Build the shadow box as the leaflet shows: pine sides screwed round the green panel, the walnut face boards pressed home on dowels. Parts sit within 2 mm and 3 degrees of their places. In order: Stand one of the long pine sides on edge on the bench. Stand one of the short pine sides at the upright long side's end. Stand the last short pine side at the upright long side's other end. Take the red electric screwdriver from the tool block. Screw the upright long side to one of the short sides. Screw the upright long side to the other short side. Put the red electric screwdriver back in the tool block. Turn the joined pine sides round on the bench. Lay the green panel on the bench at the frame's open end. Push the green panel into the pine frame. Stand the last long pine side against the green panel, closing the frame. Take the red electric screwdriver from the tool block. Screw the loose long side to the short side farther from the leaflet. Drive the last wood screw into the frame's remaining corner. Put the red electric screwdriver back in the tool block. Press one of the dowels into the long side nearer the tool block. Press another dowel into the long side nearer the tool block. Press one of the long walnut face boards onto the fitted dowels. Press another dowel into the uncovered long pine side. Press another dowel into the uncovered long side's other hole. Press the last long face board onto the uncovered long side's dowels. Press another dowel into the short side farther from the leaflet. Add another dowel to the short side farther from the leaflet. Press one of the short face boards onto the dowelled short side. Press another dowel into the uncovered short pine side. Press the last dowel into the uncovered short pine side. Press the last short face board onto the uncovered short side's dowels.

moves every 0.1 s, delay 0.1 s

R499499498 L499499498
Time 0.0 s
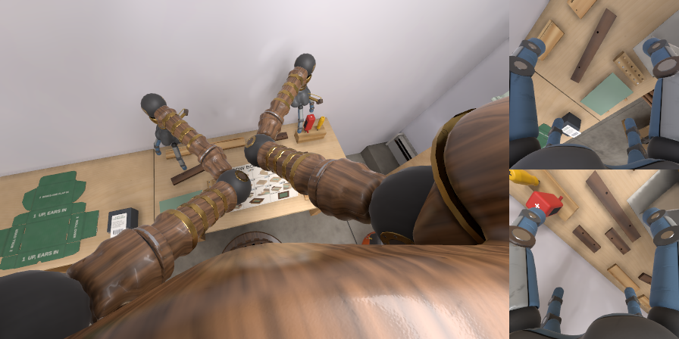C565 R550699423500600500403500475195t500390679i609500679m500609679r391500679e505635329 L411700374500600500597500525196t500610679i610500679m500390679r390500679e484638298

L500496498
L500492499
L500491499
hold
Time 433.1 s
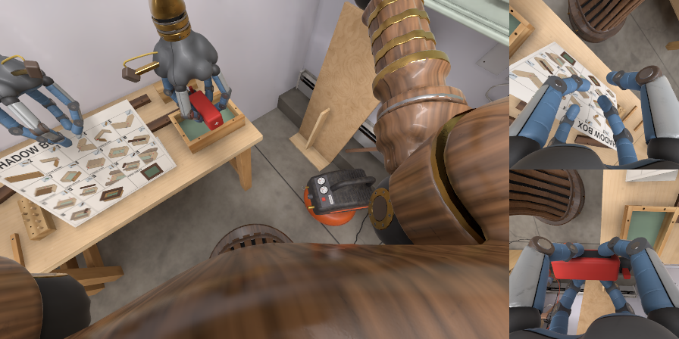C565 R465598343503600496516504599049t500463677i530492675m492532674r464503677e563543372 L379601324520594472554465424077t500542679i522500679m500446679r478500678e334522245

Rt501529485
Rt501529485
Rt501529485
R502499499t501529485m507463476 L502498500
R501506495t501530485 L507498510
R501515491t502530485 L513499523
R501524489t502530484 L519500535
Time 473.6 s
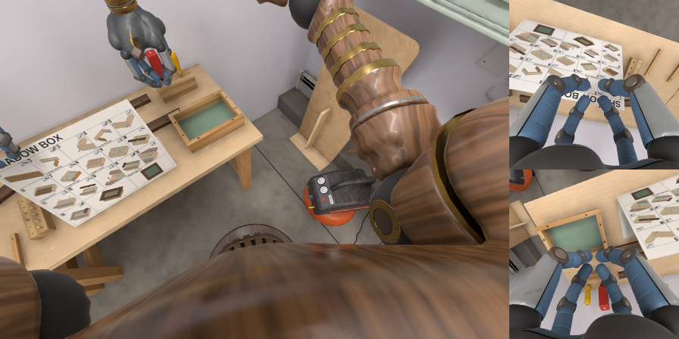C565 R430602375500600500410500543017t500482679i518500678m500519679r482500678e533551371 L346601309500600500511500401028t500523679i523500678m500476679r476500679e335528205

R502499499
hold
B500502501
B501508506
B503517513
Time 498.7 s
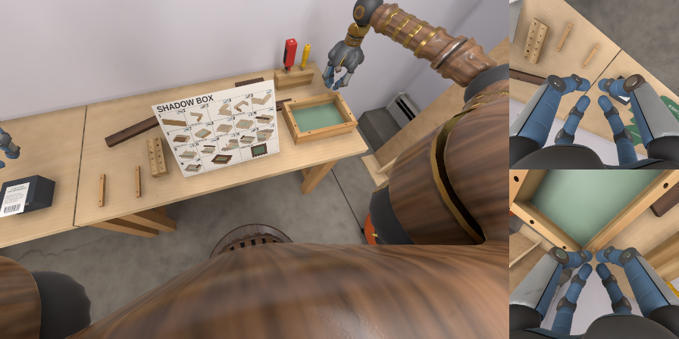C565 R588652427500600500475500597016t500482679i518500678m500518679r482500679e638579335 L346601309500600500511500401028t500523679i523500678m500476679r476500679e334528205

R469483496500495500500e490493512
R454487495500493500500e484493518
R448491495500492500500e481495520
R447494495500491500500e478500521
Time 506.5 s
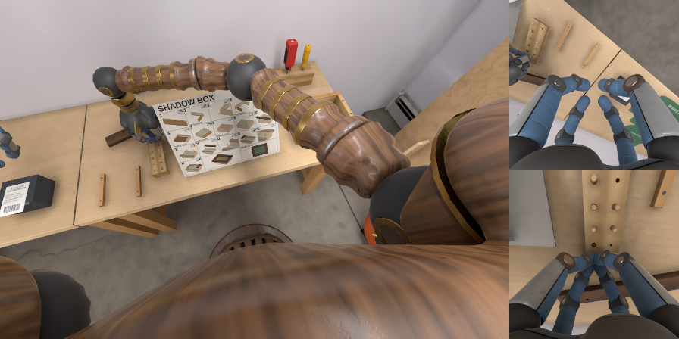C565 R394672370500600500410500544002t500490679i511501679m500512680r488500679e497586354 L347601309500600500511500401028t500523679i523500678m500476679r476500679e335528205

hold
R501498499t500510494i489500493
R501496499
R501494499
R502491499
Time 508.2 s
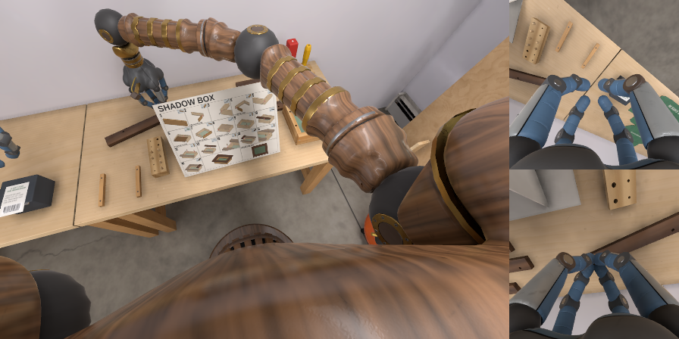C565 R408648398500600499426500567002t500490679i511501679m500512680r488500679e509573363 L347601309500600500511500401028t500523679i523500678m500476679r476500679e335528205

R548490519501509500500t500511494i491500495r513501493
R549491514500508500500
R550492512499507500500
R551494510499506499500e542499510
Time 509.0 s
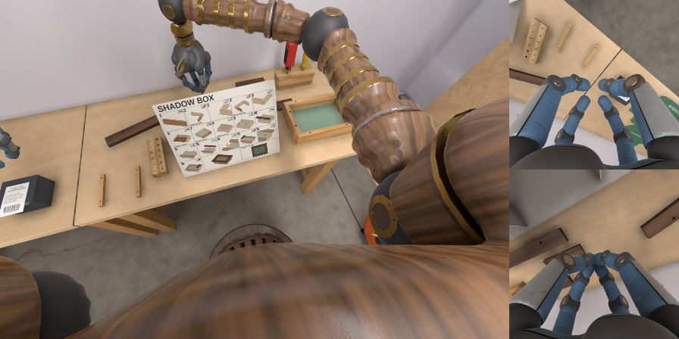C565 R448642410499600500443499582002t500490679i511501679m500512680r489501679e547572373 L346601308500600500511500401028t500523679i523500678m500476679r476500679e335528204

R551494509499506499500e541497499
R551494509499507500500e540498498
R552494508499507500500e538500497
R552494508500506499500m500484491e537500495
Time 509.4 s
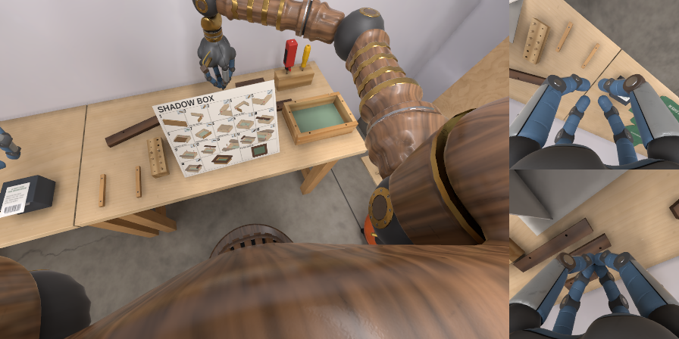C565 R473640415499600500452499588002t500490679i511501679m500512680r489501679e572572372 L346601308500600500511500401028t500523679i523500678m500476679r476500679e335529204

R551496507500506499500e537500493
R551497506499506500500e538499491
R552498505499506500500
R553499504500506499500
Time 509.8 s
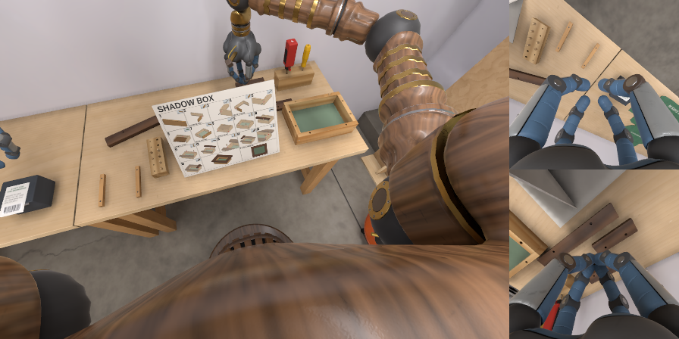C565 R495638418499600500461500592002t500491679i511501679m501512680r489501679e591572368 L346601308500600500511500401028t500523679i523500678m500476679r476500679e335528204

R552501502500505499500
R552502501500504500500e537502484
R552503499499504500500e537501482
R552505497499504499500e535502481
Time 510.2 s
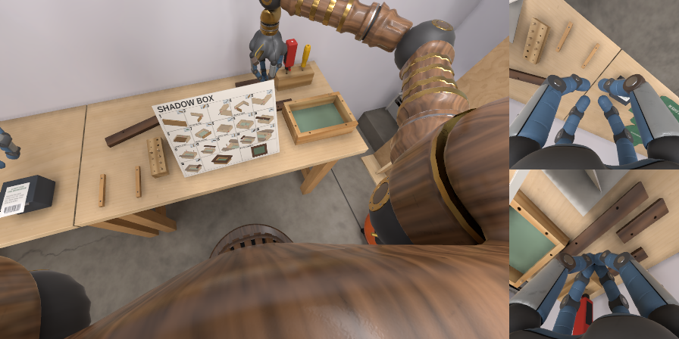C565 R515639419499600501467499594002t500491679i511501679m501512680r489501679e604573362 L346601308500600500511500401028t500523679i523500678m500476679r476500679e334529204

R551507496500504499500e533505480
R550508496500504500500t501511493m499483490r512500493e531507479
R545514496500503500500e527507480
R538521496500502500500
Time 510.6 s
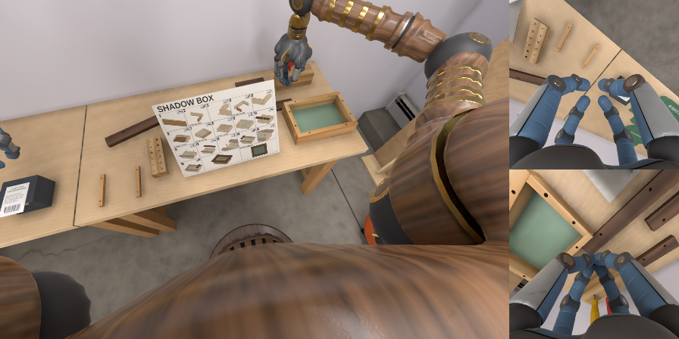C565 R537642418500600500473500596002t500491679i511501679m500512680r489501679e620575352 L346601308500600500511500401028t500523679i523500678m500476679r476500679e334529204

R522523497
R509521499500501499500
R502513499
hold
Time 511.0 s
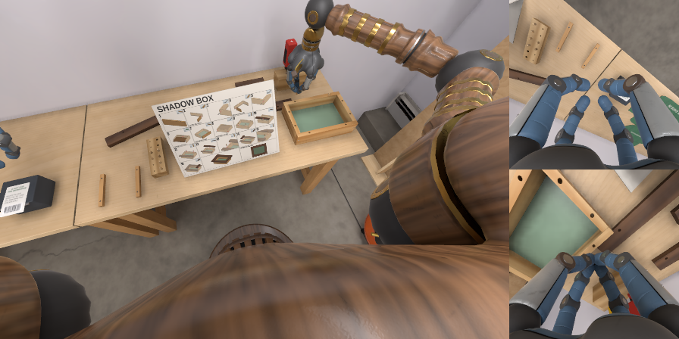C565 R548652417500600500475500597002t500491679i511501679m500512680r489501679e626581347 L346601309500600500511500401028t500523679i523500678m500476679r476500679e334529205

R500498499500500500500
hold
R500500499
R500505498
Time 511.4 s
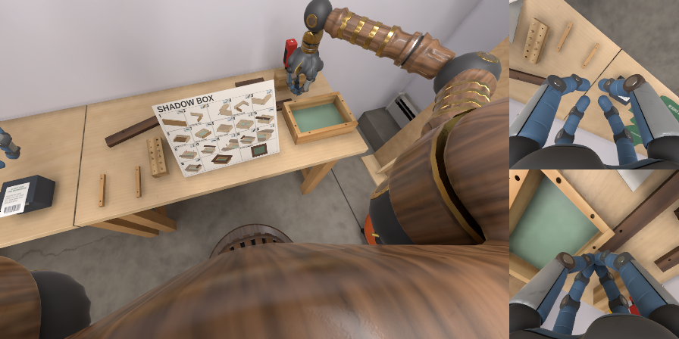C565 R548652417500600500475500597002t500491679i511501679m500512680r489501679e626580347 L346601309500600500511500401028t500523679i523500678m500476679r476500679e334529205

R499510498
R500513498
R500513498
R501510499
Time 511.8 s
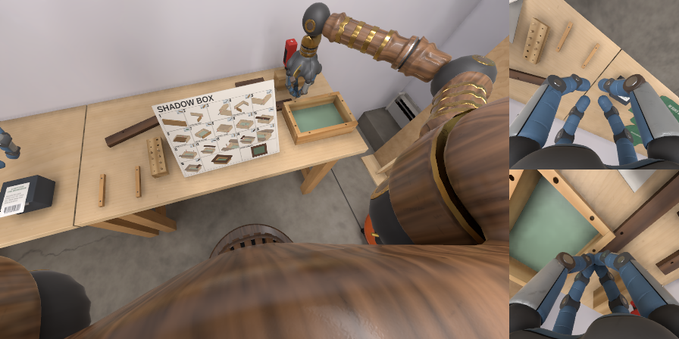C565 R548657416500600500475500597002t500491679i511501679m500512680r489501679e625584346 L346601309500600500511500401028t500523679i523500678m500476679r476500679e334529205

R501506499e498502501
R501504499e499499501
R501503499
R501502499
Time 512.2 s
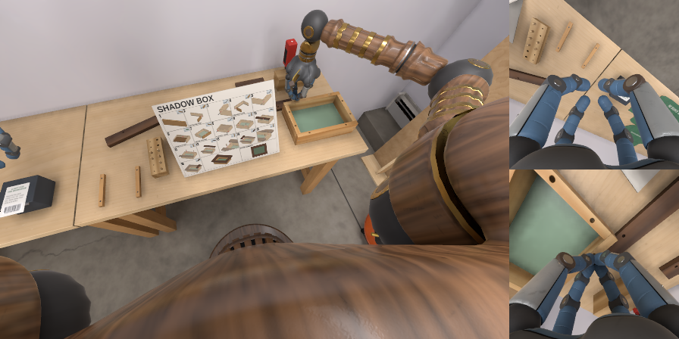C565 R548660416500600500475500597002t500491679i511501679m500512680r489501679e625584346 L346601309500600500511500401028t500523679i523500678m500476679r476500679e334529205

R500503499i491501495m499482489
R500503500
R501502500
R500502499
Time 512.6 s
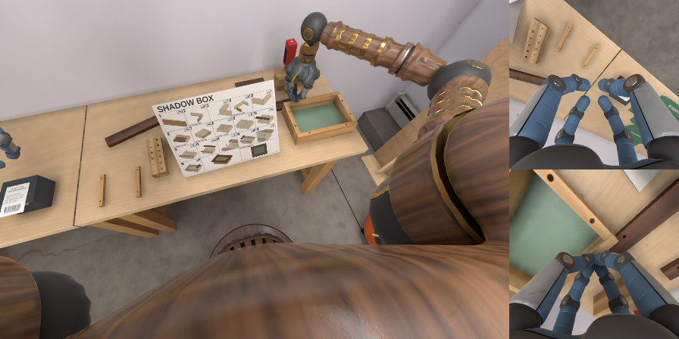C565 R548661416500600500475500597001t500490679i511501679m500512679r489501679e625585346 L346601309500600500511500401028t500523679i523500678m500476679r476500679e334529205

R500503499
hold
hold
R501500499
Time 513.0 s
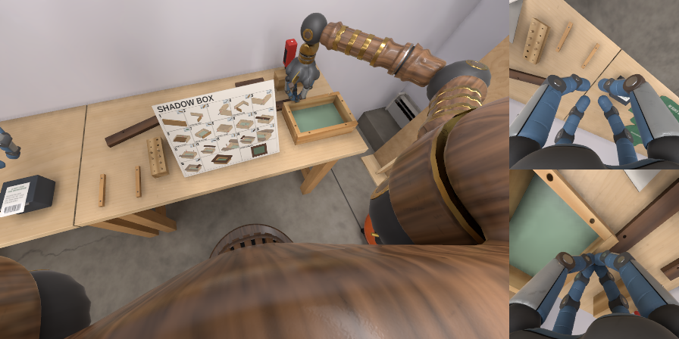C565 R548662416500600500475500597001t500490679i511501679m500512679r489500679e625585346 L346601309500600500511500401028t500523679i523500678m500476679r476500679e334529205

hold
hold
hold
R501499499
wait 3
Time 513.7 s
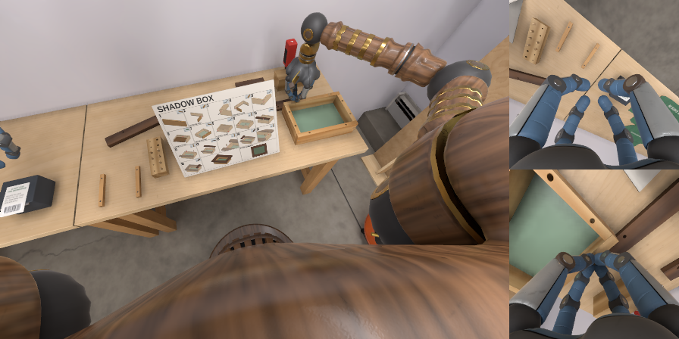C565 R548661416500600500475500597001t500490679i511501679m500512679r489500679e625585346 L346601309500600500511500401028t500523679i523500678m500476679r476500679e334529205

Ri492499496m499483490r511501494
R500500499t500505497i497499498m499492495r505501497
R500501499t500499500i501499500m499501500r499501500
Rt500498500i502500500m499502500r498501500
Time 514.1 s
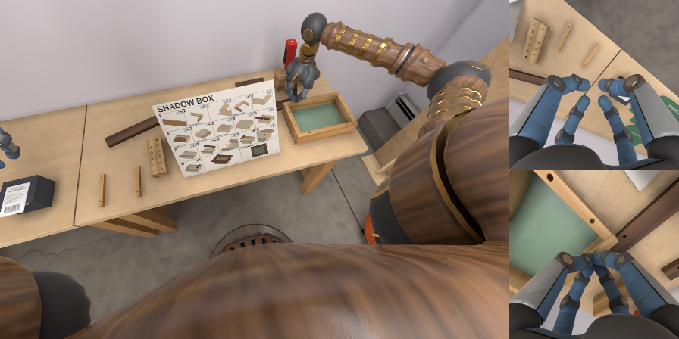C565 R548661416500600500475500597003t500489679i512501679m500513680r488501680e625585346 L346601309500600500511500401028t500523679i523500678m500476679r476500679e334529205

Rt500497500i503500500m499502500r498501500
Ri503500500m499502500r497500500
Rt500498500i503500500m500502500
Rt500498500i501500500
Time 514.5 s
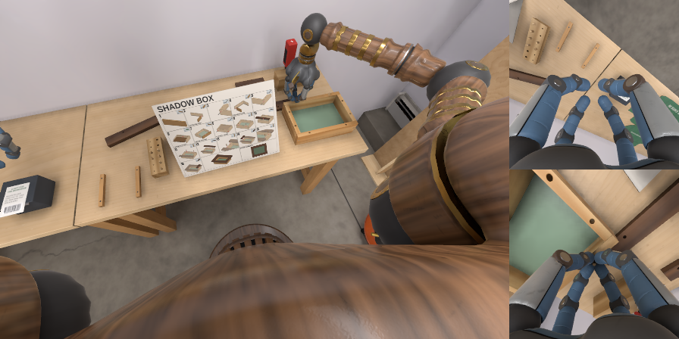C565 R548662416500600500475500597010t500486679i515501679m499515680r484501680e625585346 L346601309500600500511500401028t500523679i523500678m500476679r476500679e334529205

Rm500500499r500499500
Ri500499500r501499499
Rt500501500i499500500m501499499
R501498499t500501500i499500500
R501497499
R501496499
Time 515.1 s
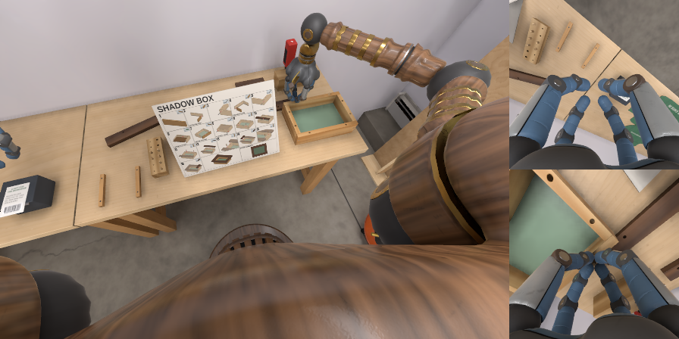C565 R548661416500600500475500597009t500486679i514500679m500515679r485500679e625585346 L346601309500600500511500401028t500523679i523500678m500476679r476500679e334529205

hold
R500498500
hold
hold
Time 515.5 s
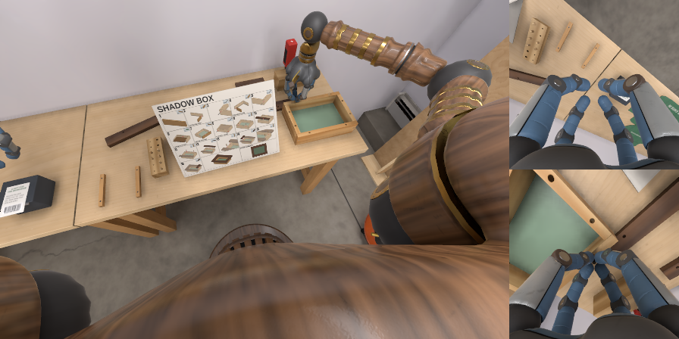C565 R548661416500600500475500597009t500486679i514500679m500515679r485500679e625585346 L346601309500600500511500401028t500523679i523500678m500476679r476500679e334529205

R501499499
hold
Rt500504500i497500500m500497500r503500500
Rt500505500i495500500m500496500r505500500
Rt500505500i495500500m500495500
Rt500506500i494500500m500495500r506500500
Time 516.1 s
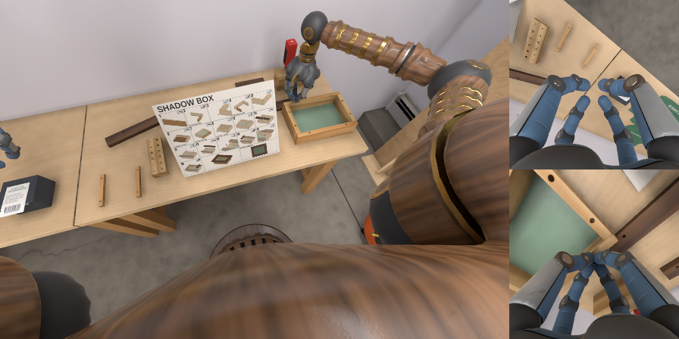C565 R548660416500600500475500597004t500489680i512500680m500513680r488500680e625585346 L346601309500600500511500401028t500523679i523500678m500476679r476500679e334529205

Rt500502499i493500499r501500499
Rt500513491i481500488m500482488r518500488
Rt500524482i466500473m500466473r534500473
Rt500525482i466500471m500465471r535500472
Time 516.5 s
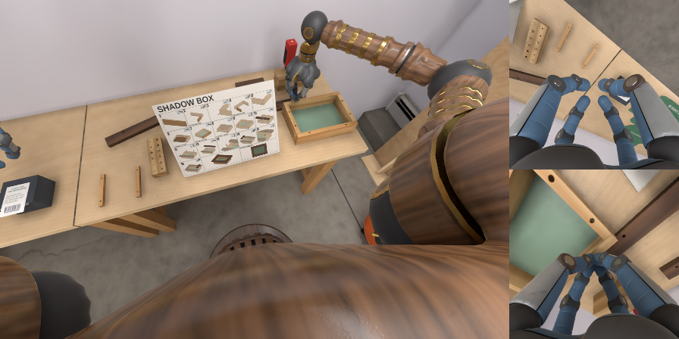C565 R548660416500600500475500597000t500493678i508501679m500508678r492500677e625584346 L346601309500600500511500401028t500523679i523500678m500476679r476500679e334529205

Rt500522484i468499474m500470476r531500476
R501503499t500518488i473499480m500475482r526499482
R501504499t500514491i478499484m500479486r521499486
R501507499t500511493i483499488m501485490r516499490
R501510499t500507496i487499492m500490494r510499494
R501511499t500505497i491499495m500494497r506499497
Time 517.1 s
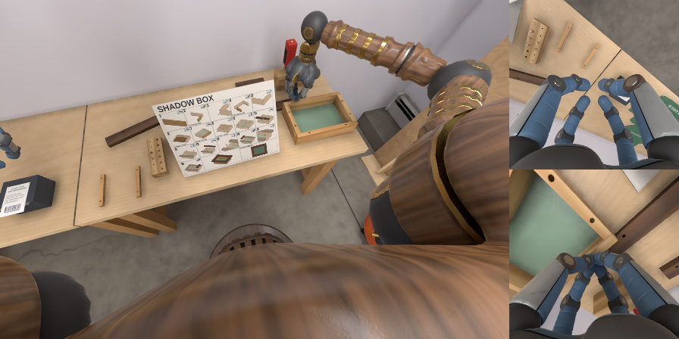C565 R548661416500600500475500597000t500492678i510500679m500508677r492500677e625585346 L346601309500600500511500401028t500523679i523500678m500476679r476500679e334529205

R501513499t500505498
R500515499r505500498
R500516499
R501517499
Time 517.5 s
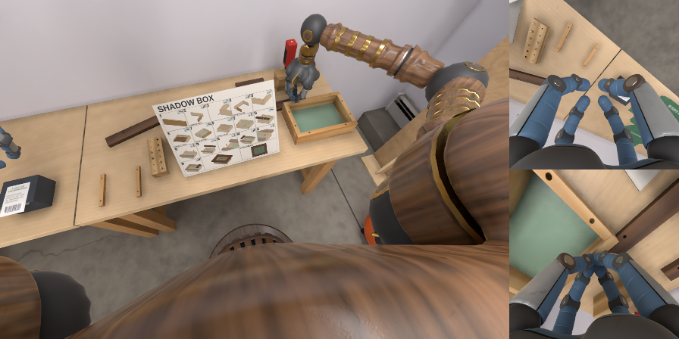C565 R548663417500600500475500597000t500491679i509499678m500508677r492500677e625587347 L346601309500600500511500401028t500523679i523500678m500476679r476500679e334529206

R501519498
R501519498
R501519498
hold
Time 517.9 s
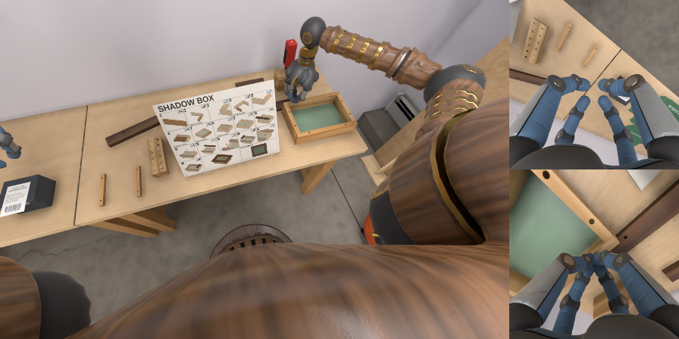C565 R548664418500600501475499597000t500491680i509499678m501508677r492500677e625587347 L346601309500600500511500401028t500523679i523500678m500476679r476500679e334529206

R501516499
Rt500508495i491501495m499491495r510500495
Rt500509495i490501495m499490495
Ri488501494m499489494r512500494
Rt500510494i487501493m499488493r513500493
Rt500508496i491501495m499491495r510500495
R501511499t500502499i497500499m500497499r503500499
R501506499t500499500i501500500m500501500r499500500e499500501
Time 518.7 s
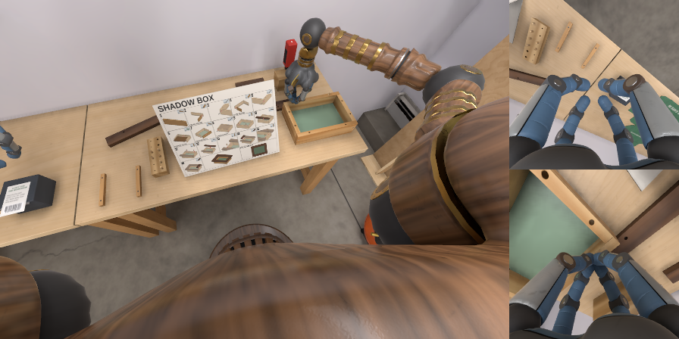C565 R548665418500600500475500597001t500490679i509499678m501510678r490499678e624588347 L346601310500600500511500401028t500523679i523500678m500476679r476500679e334529207

R501503498t500499500i501500500m500501500r498500500e500497501
R501499498t500498500i502500500m500502500r498500500
R501493498t500498500i502500500m500503500r498500500
R501487498t500493499i507501500m500507500r494500500
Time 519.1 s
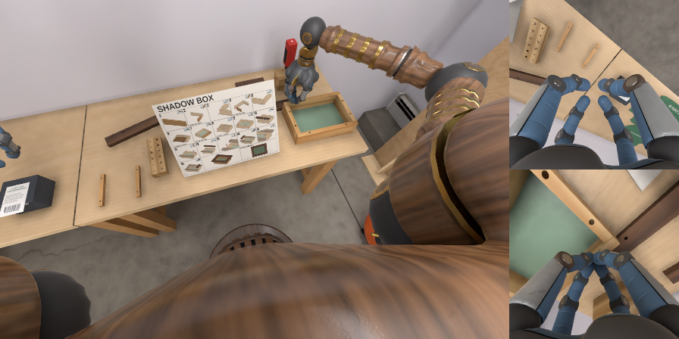C565 R548664416500600500475500597005t500487680i512498679m501512678r487499679e625586346 L346601309500600500511500401028t500523679i523500678m500476679r476500679e334528205

R501481498t500494499m499506500r495501500
R500479499t500496499
R500481500m499501501
R501486499i501501500
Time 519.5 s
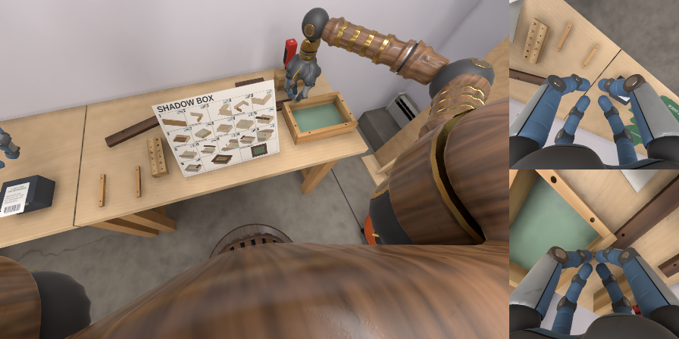C565 R548656416500600500475500597017t500481679i518499679m501518678r482500679e625582346 L346601309500600500511500401028t500523679i523500678m500476679r476500679e334528205

R501492499t500501500
hold
hold
hold
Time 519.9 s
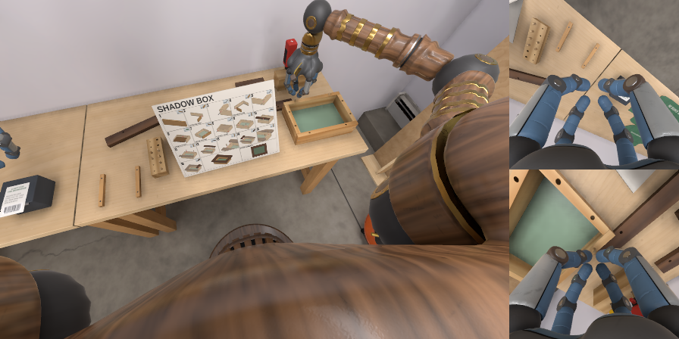C565 R548653416500600500475500597016t500482679i518500678m500518679r482500679e626582346 L346601309500600500511500401028t500523679i523500678m500476679r476500679e334528205

hold
R500500499
R500501499
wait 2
L501499501t500501500
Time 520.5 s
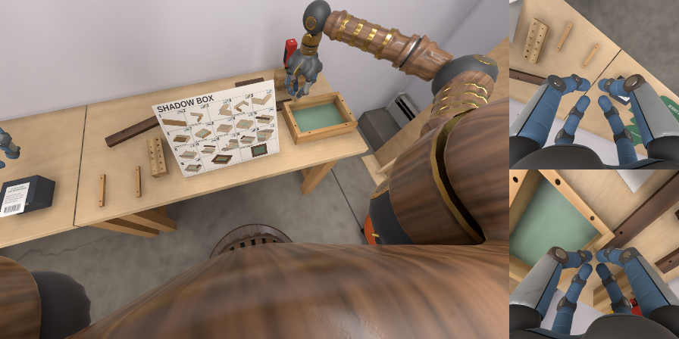C565 R548654416500600500475500597016t500482679i518500678m500518679r482500679e625582346 L346601309500600500511500401028t500523679i523500678m500476679r476500679e334528205

R501497496 L503499512501504500500t500506500i506500500m500494500r494500500
R503495493e503494499 L506499525502509500500t500512500i512500500m500489500r489500500
R504493492e505494497 L509500538503513500500t500515500i516500500m500484500r484500500
R505491491 L511499547503515500500t500517500i518500501m500482501r482500500
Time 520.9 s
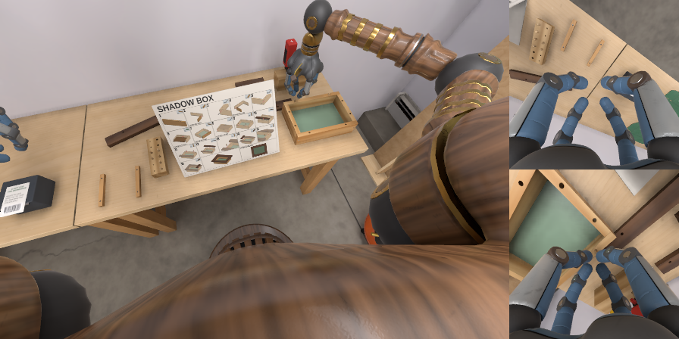C565 R548652414500600500475500597016t500482679i518500678m500518679r482500679e627580346 L348601319500600502498502400050t500535679i533500678m500466679r466500679e332531214

R505491490 L514499550503515500500t500517500i519500501m500482501r482500500e493507550
R506491489 L516500549503515500500t500516500i518500500m500482500r482500500e496506549
R506490489 L517501547503516500500t500511500e498507549
R505490489 L519501547504515500500e500508549
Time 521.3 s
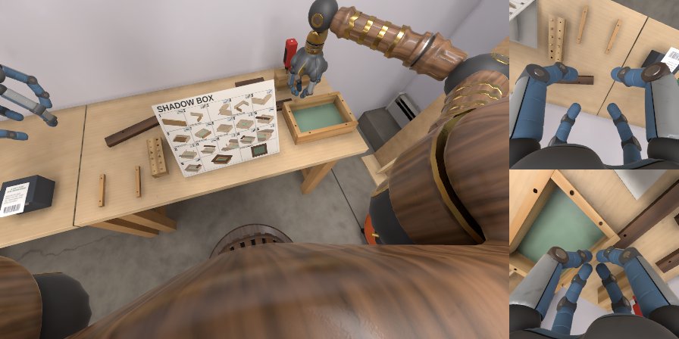C565 R550648410500600500475500597016t500482679i518500678m500518679r482500679e630579343 L353601339502600505478505403088t500554679i553500679m500447679r447500679e330532230

R504491488 L521502546504515500500m500498500e502510548
R505491489 L523504545503515500500e504511548
R505490490 L526505544503514500500e507509549
R505490490 L528505543503514500500e510507549
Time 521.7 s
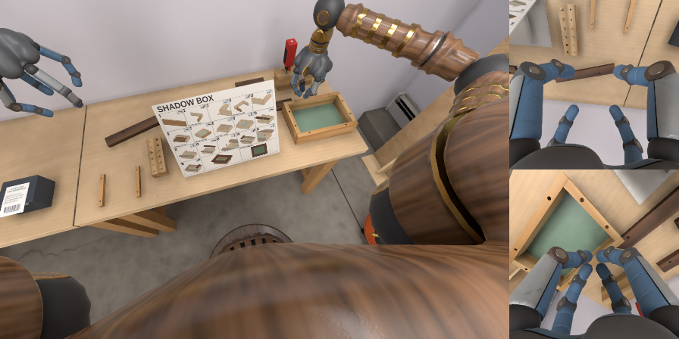C565 R552644405500600500475500597016t500482679i518500678m500518679r482500679e634577340 L364603362504600508454509412095t500557679i557500679m500443679r443500679e331537256

R505491489 L530505541502514501500
R505491489 L531506540502514501500
R504490489 L533507538502514500500
R504490489 L534508536502514500500e518509544
